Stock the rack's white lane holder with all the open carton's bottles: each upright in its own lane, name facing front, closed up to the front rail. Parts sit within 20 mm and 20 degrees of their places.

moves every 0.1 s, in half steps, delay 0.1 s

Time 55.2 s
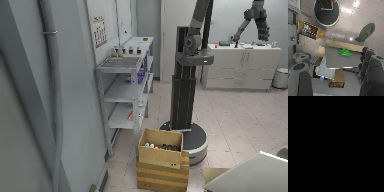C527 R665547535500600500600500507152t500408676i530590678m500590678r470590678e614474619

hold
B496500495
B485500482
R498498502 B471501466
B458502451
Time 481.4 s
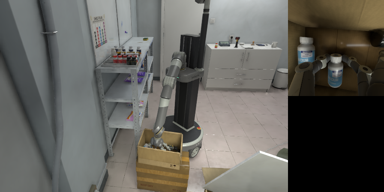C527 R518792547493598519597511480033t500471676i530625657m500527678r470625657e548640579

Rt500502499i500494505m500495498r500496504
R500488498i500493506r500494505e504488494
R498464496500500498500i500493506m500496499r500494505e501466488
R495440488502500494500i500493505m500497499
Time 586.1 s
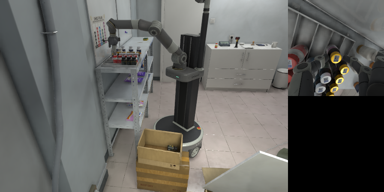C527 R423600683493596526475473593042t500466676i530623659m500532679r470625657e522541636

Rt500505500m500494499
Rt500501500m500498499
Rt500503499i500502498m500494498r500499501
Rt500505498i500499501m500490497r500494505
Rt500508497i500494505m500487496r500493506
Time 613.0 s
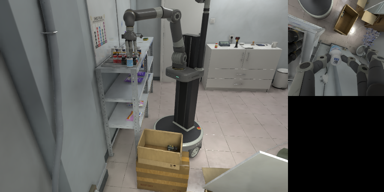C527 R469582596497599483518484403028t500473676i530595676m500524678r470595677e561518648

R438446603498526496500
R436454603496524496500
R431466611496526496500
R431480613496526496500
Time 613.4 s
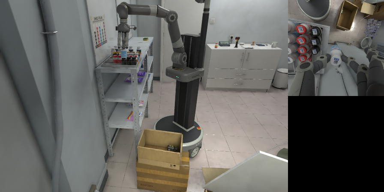C527 R455570619497598481498481402028t500473676i530595676m500524678r470595677e554520649

R433488613496526496500
R433492613496524496500
R432496617496524496500
R432498617496524496500
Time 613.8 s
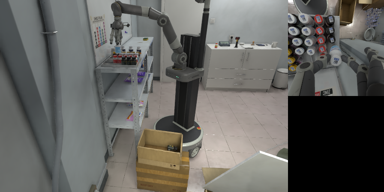C527 R440568644497598479479478405028t500473676i530595676m500524678r470595677e539525651

R437502611498520498500
R444506602498516498500
R458510579498510498500
R470514554500506500500
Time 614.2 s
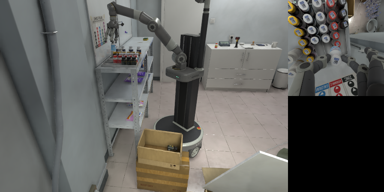C527 R427568667497597477465477409028t500473676i530595676m500524678r470595677e520536661

R486510527
hold
R500498500
hold
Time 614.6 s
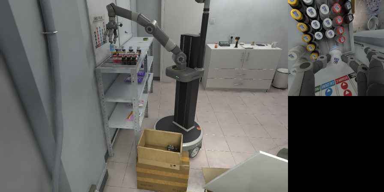C527 R424570673496597477463477410028t500473676i530595676m500524678r470595677e515541666

hold
hold
hold
hold
R500524498e503494482
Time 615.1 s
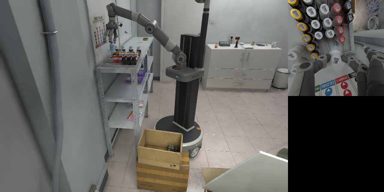C527 R424570673496597477464478410028t500473676i530595676m500524678r470595677e515541666

R500548496498498498500e510492475
R500562496
R500564500500500498500
R502560500
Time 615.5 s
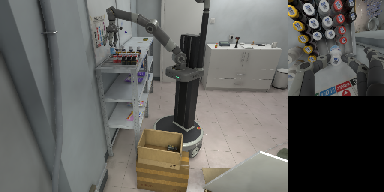C527 R424579672498597476464477410028t500473676i530595676m500524678r470595677e517539662

R500550498
R500536498
R502522502
R501514508
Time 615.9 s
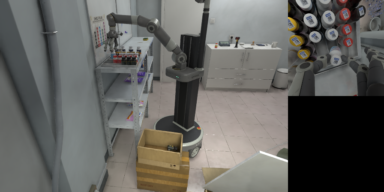C527 R424590672498597476464478410028t500473676i530595676m500524678r470595677e518538660

R503512512
R502514504506500500500
R501516490514500499500
R500516476522500498500
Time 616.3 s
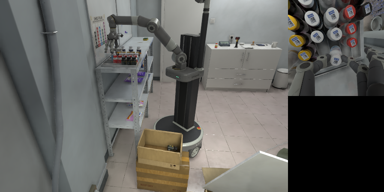C527 R424594674498598478464479409028t500473676i530595676m500524678r470595677e519537659

R498514470526500496500
R500508478520500498500
R501504488510500499500
hold
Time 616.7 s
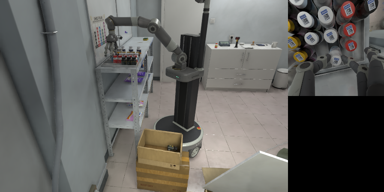C527 R424597669500600494464494407028t500473676i530595676m500524678r470595677e520538651

R500500500
hold
hold
hold
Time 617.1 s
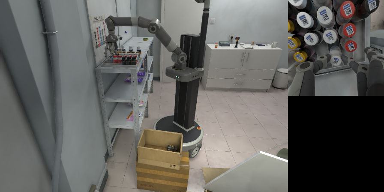C527 R424597668500600495463496407028t500473676i530595676m500524678r470595677e520538651

Rt500506498m500492498
Rt500502499m500497499
Rt500499500m500501500
Rt500498500m500502500
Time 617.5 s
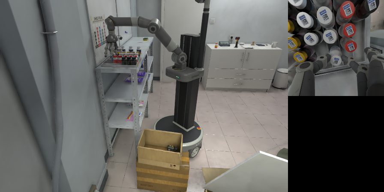C527 R424597668500600495463496407029t500473676i530595676m500525678r470595677e520538651

Rt500497500m500503500
Rt500496500m500503500
hold
Ri500513493m500502500r500514493
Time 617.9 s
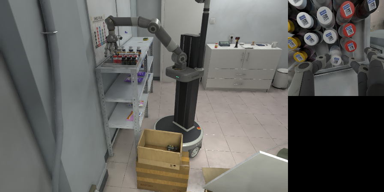C527 R424597668500600495463496407036t500469676i530595676m500528678r470595677e520538651

Ri500517491r500519490
Ri500520487m500501500r500517490
R500500500500498500500t500499500i500516489m500501500r500512491
R500500502500492500500i500513490m500501500r500509493
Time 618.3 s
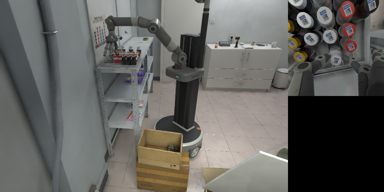C527 R424597668500600495464496407039t500468676i530613666m500530678r470612667e520538651

R498500502498486502500t500498500m500502500r500510491
R496500502494482504500i500504496r500508493
R496498502494478506500i500502498m500502500
R496498502494480504500
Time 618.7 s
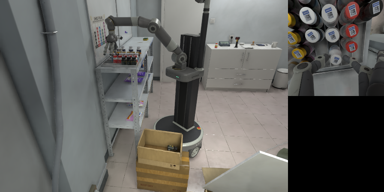C527 R424597668500600493472493404042t500466676i530623658m500531678r470622659e520537652

R496500500496486504500
R498502500498492502500
hold
R500498500
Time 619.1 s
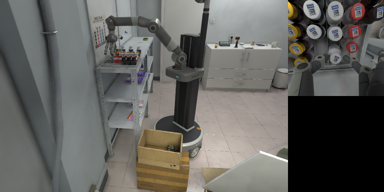C527 R423597668498599490484489402044t500466676i530624657m500533678r470624657e520537654

hold
R500500500
Rt500504500m500495500
Rt500505500m500494500
Rt500505500
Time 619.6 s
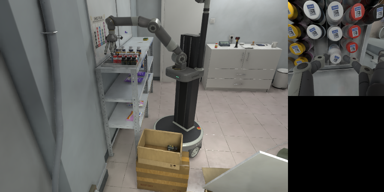C527 R423597668498599490484489402042t500466676i530624657m500532678r470624657e520537654

Rt500505500m500494500
Rt500505500m500494500
Rt500500499m500494500
Rt500502499i500499501m500496498r500499501
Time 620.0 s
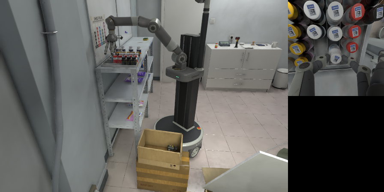C527 R423597668498599490484489402031t500471676i530624657m500526679r470624657e520537654

Rt500503499i500494505m500495498r500495504
R500498500t500506499i500493506r500494505
R502488500500496500500i500492506r500494505
R504478500500490500500t500505499i500493505r500495504
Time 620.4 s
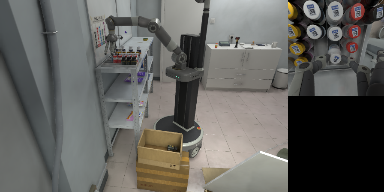C527 R423597668498599490484489402030t500471676i530620661m500524678r470621660e520537654

R506482500500482500500t500504499i500494504m500495498r500494504
R508494501500478500500i500496503r500494505
R508500501502476500500
R508498499502474500500
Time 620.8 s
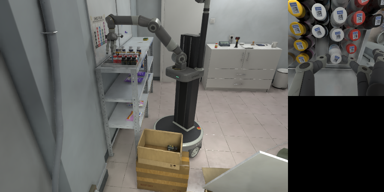C527 R424594669499599490494490401030t500471676i530613666m500525678r470615664e520536656

R508498499500474500500
R506500500500474500500e498500498
R506500500500474498500
R508500497500476498500
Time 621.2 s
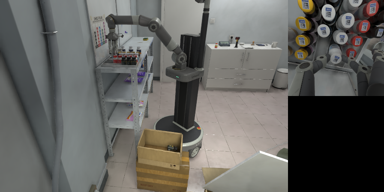C527 R425594669501600491516490402030t500471676i530611667m500525678r470612667e521536656

R508500501500476500500
R508498501500474500500
R506500500500474500500
R506500498498474500500
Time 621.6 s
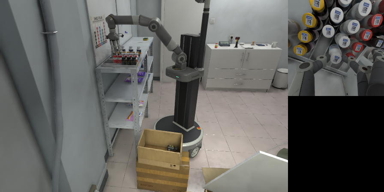C527 R427594668503600491535490407030t500471676i530611667m500525678r470612667e521535657

R508500499498476500500
R506502498500480500500
R504512498500488498500e503498512
R502520500
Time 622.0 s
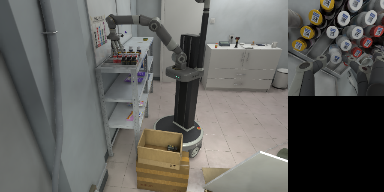C527 R429594668505599491551490415030t500471676i530611667m500525678r470612667e522535658

R500514502500498500500
hold
hold
hold
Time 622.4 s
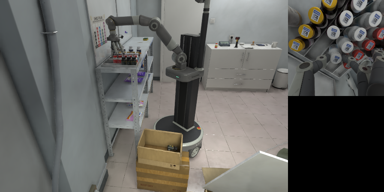C527 R429597668506599491554490416030t500472676i530611667m500525678r470612667e522535659

R500502502t500503499i500499500m500496499
Rt500501500m500499500
Rt500499500i500501500m500501500
R500500500t500497500i500501500m500502500
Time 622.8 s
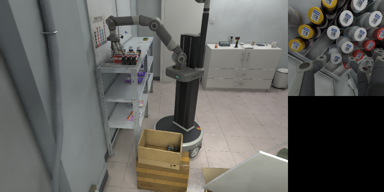C527 R429597668506599491553490416030t500472676i530610668m500526678r470612667e522534659

Rt500496500m500503500
Rt500496500
Rt500498500i500502498m500502500r500502498
Ri500508494m500502500r500507494
R500496500i500510492r500510492
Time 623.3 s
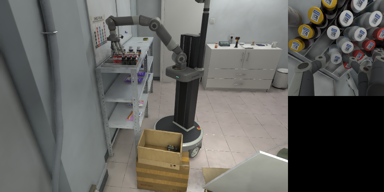C527 R429597668506599491553490416038t500468676i530611667m500529678r470612667e522534659

R500472500i500509493r500510492
R504448494500498500500i500506495r500507495
R525448468498496502500i500504497r500504497
R547462436494492502500i500503498
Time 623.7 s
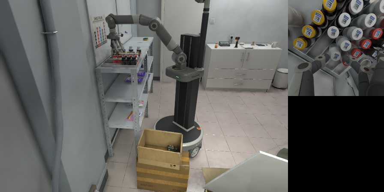C527 R429591668506599491554490416040t500468676i530622659m500531678r470623659e522534660

R567478411492490501500
R576494400492490501500
R578500398492490501500
R581500396492488501500
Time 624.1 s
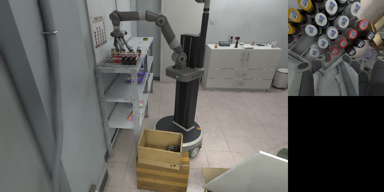C527 R442586650504599486560487421040t500468676i530624658m500531678r470624657e538525657

R582500398490486501500
R584500400490484501500i500502498
R584502402490482503500
R586504403490480503500
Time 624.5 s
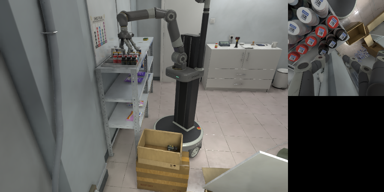C527 R460587628504598480568483428040t500468676i530623658m500531678r470624657e555518657

R586506401490478503500
R584512402490478505500
R582526404489478507500
R580540406489476507500
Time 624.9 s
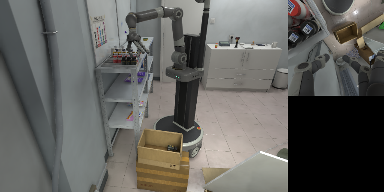C527 R477588608504597475577481440040t500468676i530623659m500531678r470624657e568515660

R573556412489474507500
R567570417491474507500
R560584423491472507500
R556592428491472507500
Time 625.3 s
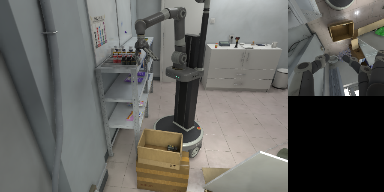C527 R494598588504595469588482456040t500468676i530623659m500531678r470624657e574515661

R549602438491470507500
R542610445493468507500
R538612447493468507500
R536614449494468506500
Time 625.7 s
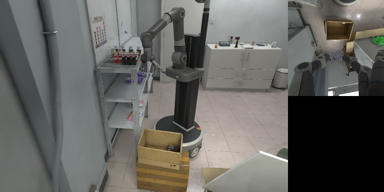C527 R507622571506594465597486481040t500468676i530623659m500531678r470624657e569516655

R536616451494468506500
R536614453493470507500
R529594462493474507500
R522574472493480507500e446524474
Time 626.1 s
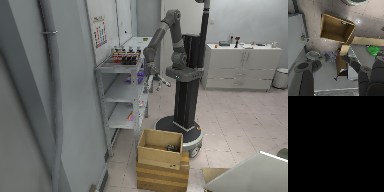C527 R516647560511593464599490505040t500468676i530623659m500531678r470624657e558520643

R518564475493482507500e437526487
R518570471491480507500e425534488
R529592462489472513500e405550480
R538610457484468519500e392568473
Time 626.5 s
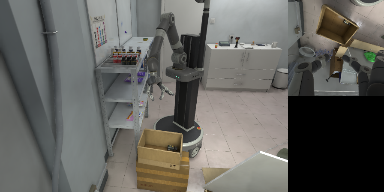C527 R521663554512592462598496521040t500468676i530623659m500531678r470624657e544526638

R540614453482466523500e395582460
R540614453482464525500
R542616451482466525500e448590418
R542618453482468527500e486588395
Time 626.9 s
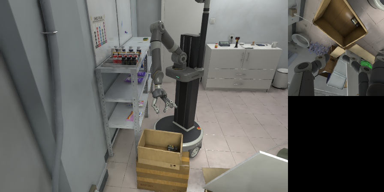C527 R530687543509589455588515546040t500468676i530623659m500531678r470624657e524543628

R544614453482466527500e511588387
R540612457486468527500e529590386
R533612463488474525500e551590384
R526612470490480521500e563592391
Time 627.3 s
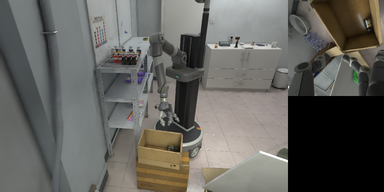C527 R539712533505584446569536563040t500468676i530623659m500531678r470624657e524562605

R515606483493488513500e555590414
R504600494497494508500e531590442
R498594500e507588464
R496592502e496588476
